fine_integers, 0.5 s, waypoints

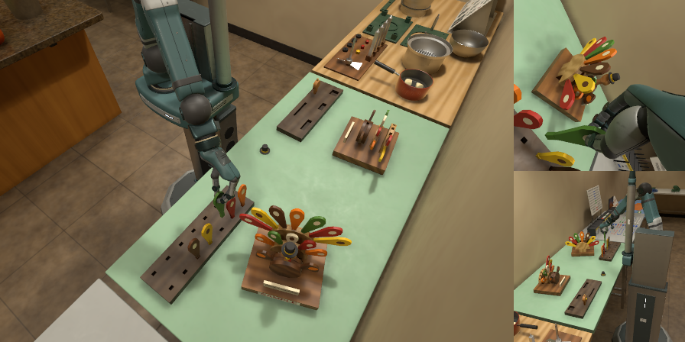R 297 480 219, 41 3 -91, -6 100 1, 2, tips 16 36 124, 22 54 125, 4 54 125. Base. Camera 591 830 920, -48 -37 -80, -62 78 1
29740,48005,21920,-726,27137,259,248,1564,3619,12383,2179,5381,12537,369,5353,12534,0,0,0

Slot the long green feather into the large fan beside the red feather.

20999,58150,34186,-1443,28476,664,0,1760,5458,11696,2003,4180,12051,427,4679,12213,12,0,-1
